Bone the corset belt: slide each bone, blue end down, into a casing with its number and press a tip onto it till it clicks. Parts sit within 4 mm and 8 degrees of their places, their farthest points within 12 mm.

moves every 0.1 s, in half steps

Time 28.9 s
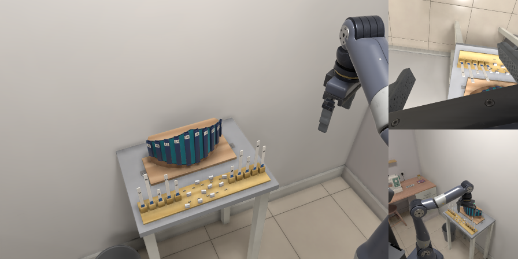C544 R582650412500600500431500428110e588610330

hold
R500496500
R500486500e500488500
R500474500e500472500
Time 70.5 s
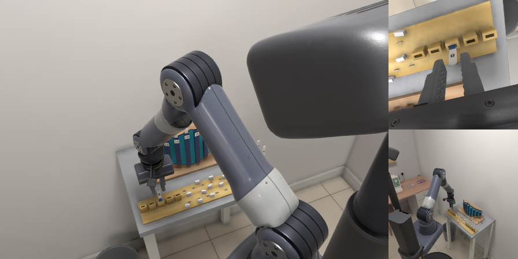C544 R460728416500600500407500463021e494598384

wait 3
R502498501
hold
R502500501
R502500501
hold
hold
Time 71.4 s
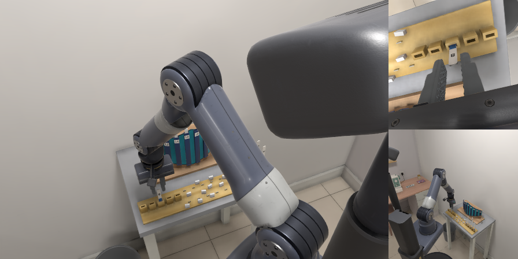C544 R460728416500600500407500463021e494599385

R503498499500500500479
hold
hold
hold
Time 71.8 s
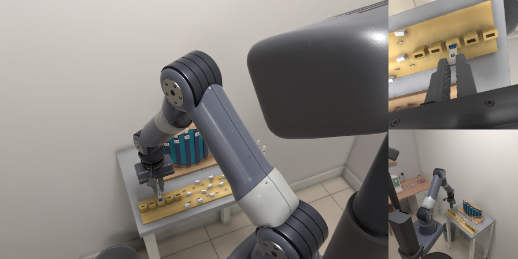C544 R460728416500600500407500463010e494599385

hold
hold
R501490498
R501476498
R501460498
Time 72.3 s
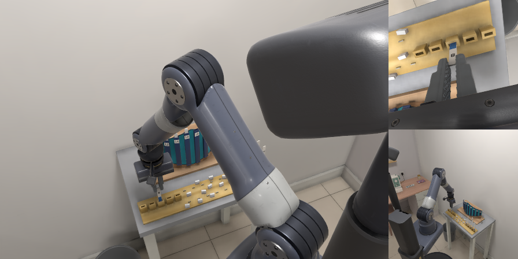C544 R460725416500600500407500463010e495597384

R501448498
R498442508500508500500
R492438528500520500500
R488442545500528500500
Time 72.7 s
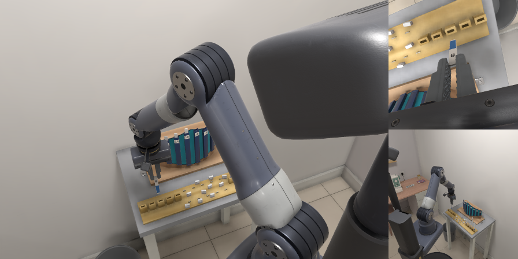C544 R458712420500600500404500472010e500592380

R487448556500534500500
R486452562502536501500
R486456565502534501500
R486460565500534500500
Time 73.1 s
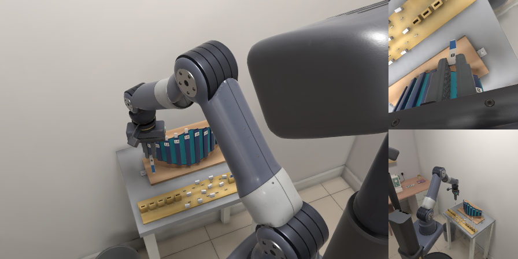C544 R455702434500600500400500498010e501592383

R487462568501534498500
R486464570503534499500
R486468570502534501500
R488470570502534501500
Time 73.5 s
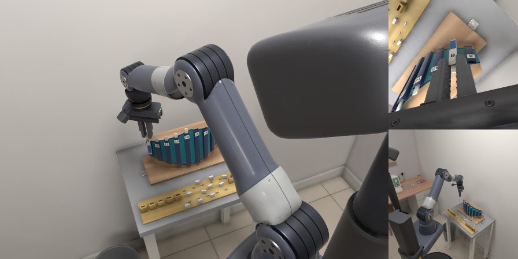C544 R452695449500600501403500524010e500598389

R489472569502534501500
R490480558502534501500
R493492539500534500500
R497498523500528500500
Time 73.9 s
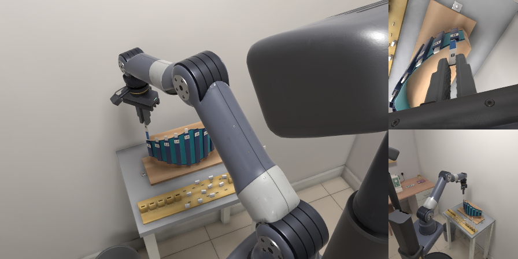C544 R449692460501600501412500548010e499605396

hold
hold
hold
hold
R501502498
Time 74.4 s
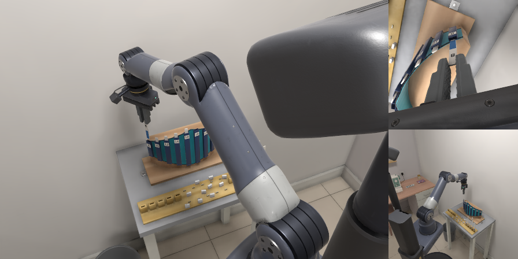C544 R449692461500600501414500550010e498606396

R501508498501502498500
R501514498
R500516500
R503516499
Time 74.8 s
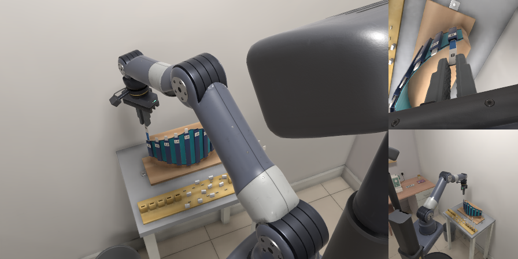C544 R449694461501600501414500551010e498607397

R503518499
R503526499
R503536499
R503544499
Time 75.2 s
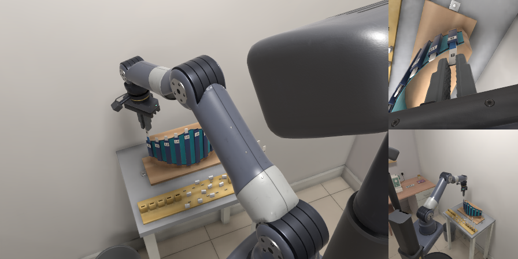C544 R449700461501600501414500551010e497609398

R503552499
R501550498
R501546498
R503532499
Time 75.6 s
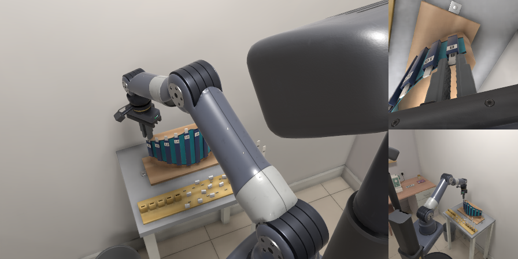C544 R449711461501600501414501551010e495614400

R503520499
hold
hold
hold
R501502498500500500511
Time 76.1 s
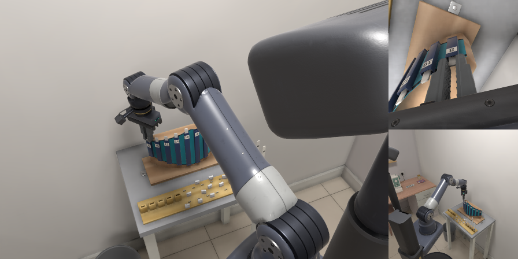C544 R449712461501600502414500551010e495614401

R501498498
hold
hold
hold
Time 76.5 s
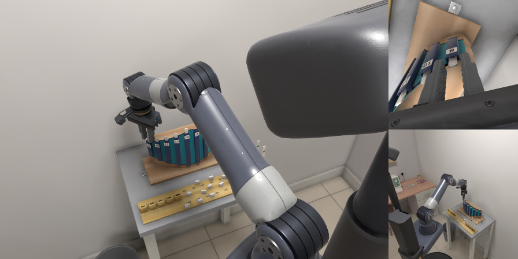C544 R449712461501600502414500551021e495614401

R503494499
R503486499
R503472495500498500500
R507444486500494500500
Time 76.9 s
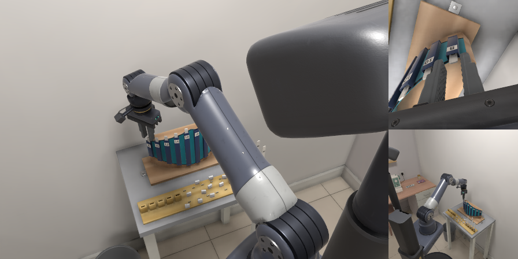C544 R449710460501600502414500551021e495613400

R518420478500488500500
R542416475499484502500
R565426475499480502500
R582442477498478499500
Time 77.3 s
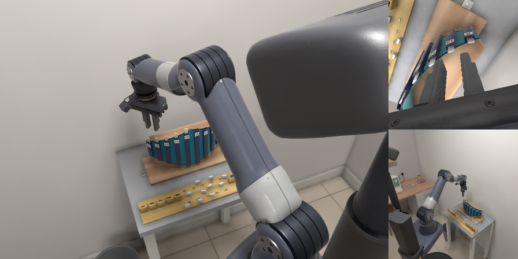C544 R457693456500600502409499541021e503599393

R592454480498476499500
R599468484498478499500
R603476484500478500500
R602484486500478500500
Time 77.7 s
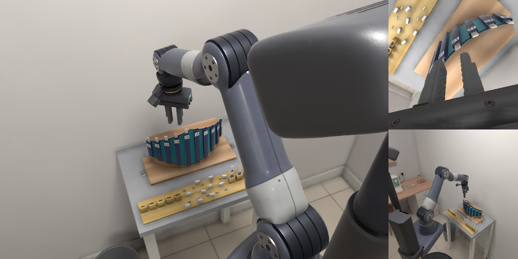C544 R478686452500600501403500524021e516588386

R603490488500478500500
R605496489498478499500
R603500488498478499500
R605506489498476499500
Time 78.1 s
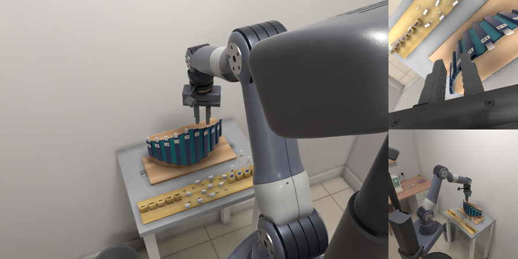C544 R500685450500600501400500508021e526582382

R606510492500476500500
R601514492501478498500
R603518493501478498500
R599526493500478500500
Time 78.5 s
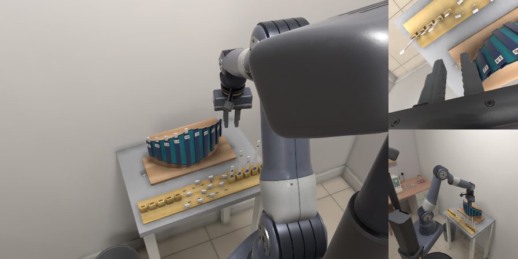C544 R523688448500600501400500490021e535580380

R596534494500478500500
R587542493498476499500
R570546496499476497500
R542542497501478498500
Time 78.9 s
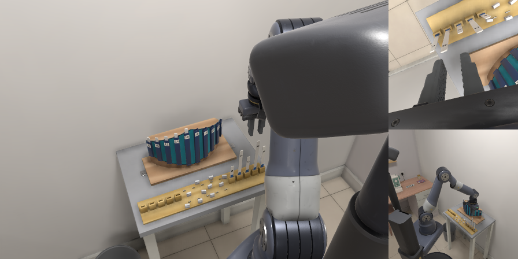C544 R541697447500600500404500473021e542582384

R517530498500480500500
R504516497500488500500
hold
hold
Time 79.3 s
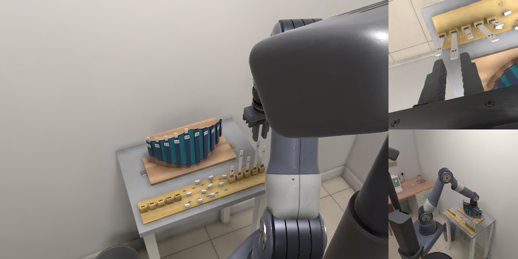C544 R544701447500600500407500464021e543583386

R500498500
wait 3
R498500499
hold
hold
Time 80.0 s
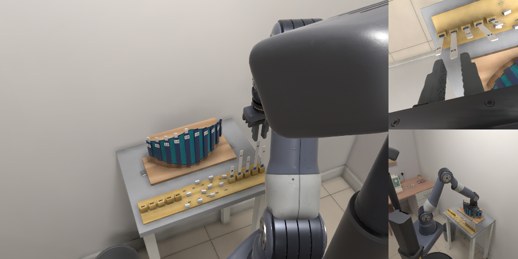C544 R543701447500600500407500464021e543583386

hold
R501506498500498500500
R499512497498498499500
R499516497
R500518500
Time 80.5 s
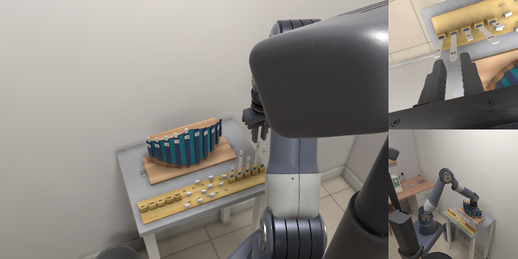C544 R543703447500600499407500463021e543584388

R501514498
R501506498
hold
R500500500
hold
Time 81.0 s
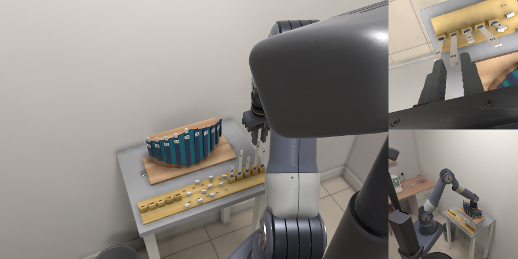C544 R543705447500600499407500463021e543585389

hold
R501500498500500500479
hold
hold
hold
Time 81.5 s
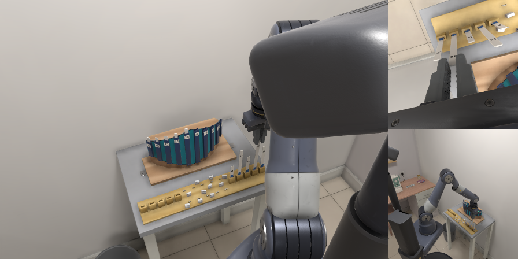C544 R543705447500600499407500463010e543585389

R498496499
R498482499
R500464500
R501436498
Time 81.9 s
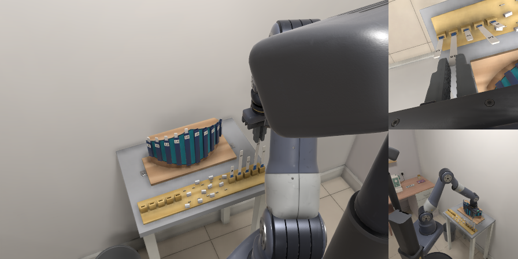C544 R543702447500600499407500463010e543584387

R502414496
R497402496500498500500
R492398498
R482398500498496499500
